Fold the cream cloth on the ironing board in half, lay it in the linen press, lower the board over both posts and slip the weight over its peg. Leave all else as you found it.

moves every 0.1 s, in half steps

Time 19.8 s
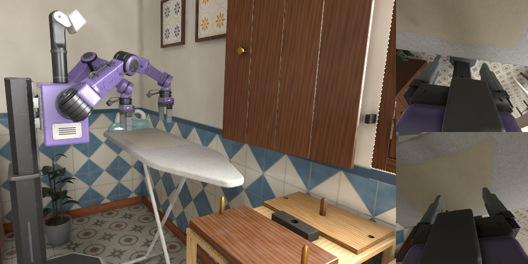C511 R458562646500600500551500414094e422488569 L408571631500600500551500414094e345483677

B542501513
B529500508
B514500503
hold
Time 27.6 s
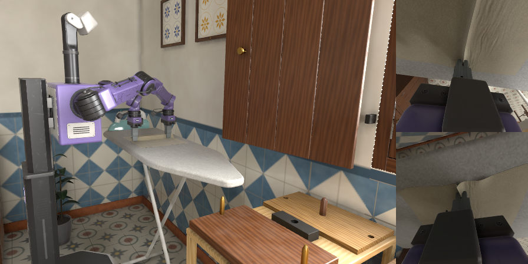C511 R458588665499600500553501415002e437509587 L415587638500600500553500415003e359520699

R493412510510498507500 L493412510510500507500e497438489
R486396520518498513500 L486396520520500514500e503422480
R480384531527498518500 L480384531530500518500e503404469
R475376543534500522500 L473376541537500522500e500390458
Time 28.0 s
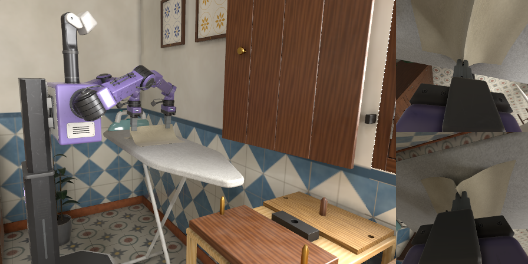C511 R457573668494600508553510416002e438502584 L413572641495600508553509416003e359509697

R469372551540500525500 L468372550540500525500e491382449
R466382554541500527500 L465382552541500527500e488388443
R466400551541500527500 L466398551541498527500e488398441
R475444540540500525500 L475442540540500525500e507424442
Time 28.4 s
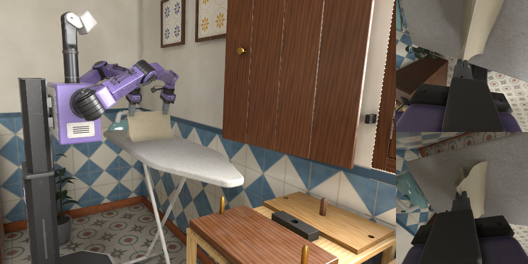C511 R451554676481594529550534421002e440497580 L408553649482594529550534420003e357492689

R489494520537500522500 L487492521537500522500e532454445
R504542496531500520500 L503542497533500521500e566484445
R521576473526500517500 L518576473527500518500e592508442
R532592453523500514500 L531592455524500515500e609524433
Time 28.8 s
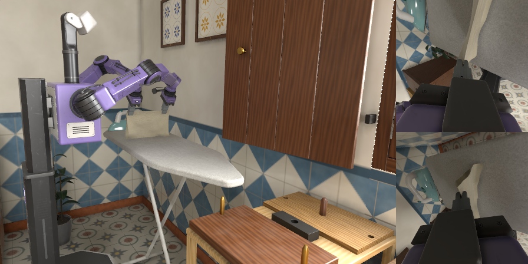C511 R451556677471584545545554429002e447498572 L407555650471584545545554429003e365487681

R539596438521500513500 L538596439521500513500e616538423
R543592428520500511500 L542594429518500510500
R546586422517500511500 L546588422516500510500
R548582421516500510500 L548582418514500508500e596554398
